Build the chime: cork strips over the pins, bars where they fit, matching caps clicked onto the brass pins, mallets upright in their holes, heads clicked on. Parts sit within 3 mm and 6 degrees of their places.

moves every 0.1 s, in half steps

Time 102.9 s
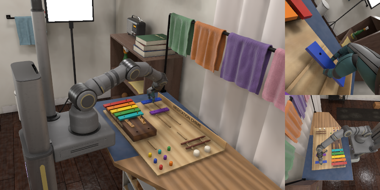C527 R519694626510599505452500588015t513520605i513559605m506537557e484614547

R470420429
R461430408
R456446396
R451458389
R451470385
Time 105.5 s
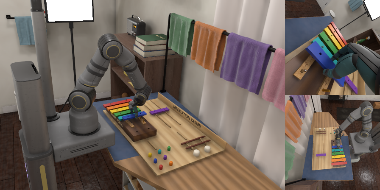C527 R492687562511599507450500587015t513520605i513559605m506537557e465577511

R500510500
R502512500e509504506
R502510499
R500510500
R500510498
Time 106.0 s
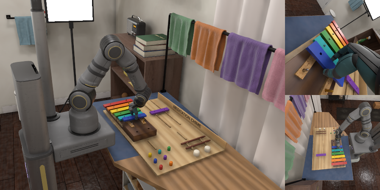C527 R492690562511599507450500587015t513520605i513559605m506537557e467579511

R500512500
R500512498
R500512500
R500510500
hold
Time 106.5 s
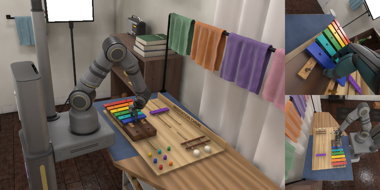C527 R492693562511599507450500587015t512520605i512559605m506537557e470580511

hold
hold
Rt500504499i501496499
Rt500501500i500499500
Rt500499500i500501500
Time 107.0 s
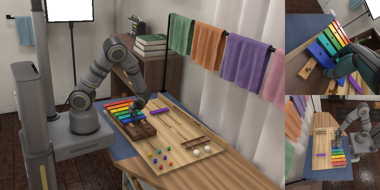C527 R492693562511599507450500587015t512520605i513559605m506537557e470580511

Rt500499500i500502500
Rt500498500i500503500
Rt500498500
Ri500504500
Ri500504500
Ri500505500
R500500500
Ri499506501
hold
R500498500i499506501
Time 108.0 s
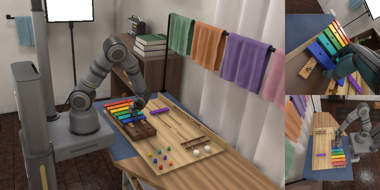C527 R492693562511599507450500587019t512517605i513561605m506537557e470580511

R500486502
R501470502i500506500
R506452508
R516442516498500501500t500499500i500503500
R538448538497502503500i500497500m500500503
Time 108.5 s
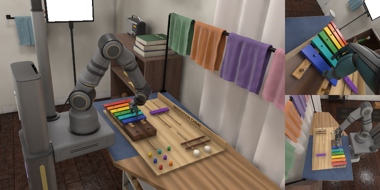C527 R493686563511599506450500587022t512517605i512567605m506537557e464577512

R559460562i500495500m500500504
R575476579499502506500
R581486588499500506500m500500503
R582496591498500508500
R584502591497502505500
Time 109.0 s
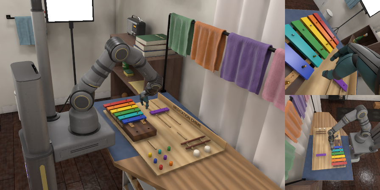C527 R508680580506600504451500587021t512516605i512562606m506536562e474583519

R585510589497502505500
R583518589497502505500
R580530586
R573538578499502504500
R559546562499502504500
